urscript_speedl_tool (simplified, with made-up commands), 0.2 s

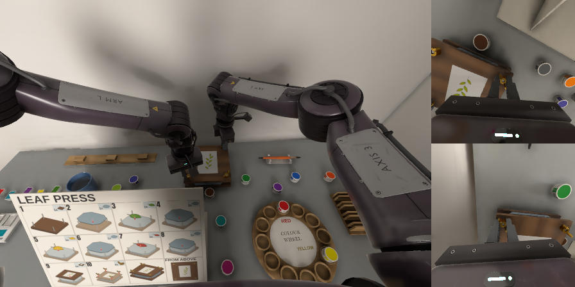R 38 530 475, 1 100 0, 23 -1 -97, 13. L -102 531 325, -1 100 0, -93 0 -38, 13. Base. Camera 601, 0 74 68, 100 0 0

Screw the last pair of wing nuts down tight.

right: speedl(in_tool([0.000, -0.004, 0.000, -0.01, -0.01, -0.15]), a=5)
right: rq_move(255)
left: speedl(in_tool([-0.001, -0.003, 0.000, -0.03, -0.02, -0.19]), a=5)
left: rq_move(254)
set_base([0.000, 0.000, 0.00])
